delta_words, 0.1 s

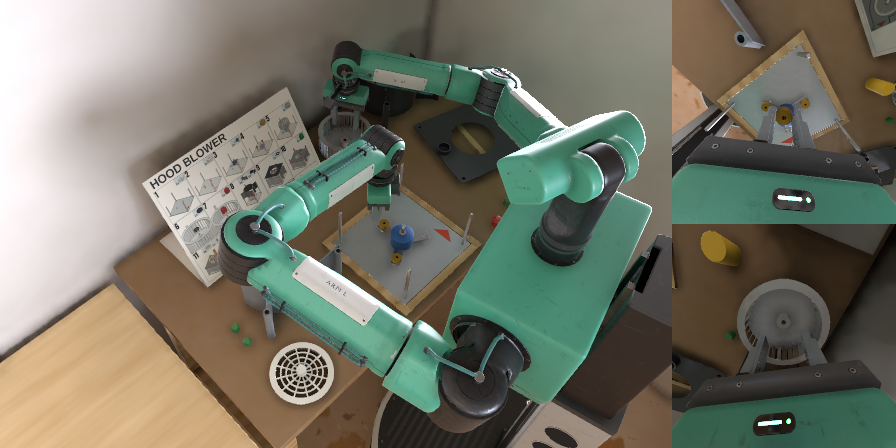R 25 1191 1188, 0 100 0, -95 0 30, 48. L 90 1112 828, 0 100 -1, 2 1 100, 24. Base. Camera 1277, 0 81 58, 100 0 0

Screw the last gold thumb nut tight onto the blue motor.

R right 0 L right 52 up 3 away 14 ccw 4 close 24 B500500500
